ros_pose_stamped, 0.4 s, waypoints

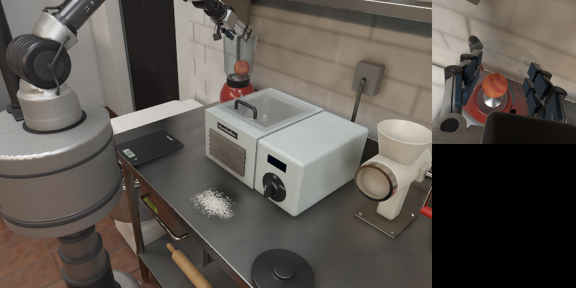R 812 125 359, 78 13 -62, 16 -99 0, 73. Camera -129 -912 687, 53 67 -52, 79 -62 0
pose: {position: {x: 0.8122, y: 0.1250, z: 0.3590}, orientation: {x: -0.897, y: -0.072, z: -0.436, w: 0.035}}
gripper: {position: 0.0732}

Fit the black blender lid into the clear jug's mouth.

pose: {position: {x: 0.7797, y: 0.1184, z: 0.3996}, orientation: {x: -0.853, y: -0.068, z: -0.516, w: 0.042}}
